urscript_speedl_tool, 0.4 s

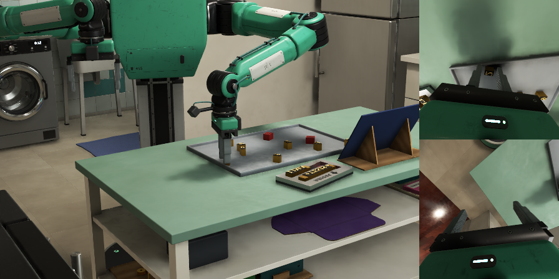R -320 351 1695, 0 100 0, 99 0 12, 110. L 30 560 1688, 0 100 0, -24 0 97, 34. Base. Camera 1450, -1 29 96, 100 2 0

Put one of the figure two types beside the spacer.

speedl(in_tool([0.000, 0.000, 0.000, 0.00, 0.00, 0.00]), a=5) # right
rq_move(0) # right
speedl(in_tool([0.001, 0.001, 0.000, 0.00, 0.00, 0.00]), a=5) # left
rq_move(255) # left
set_base([0.000, 0.000, 0.000])
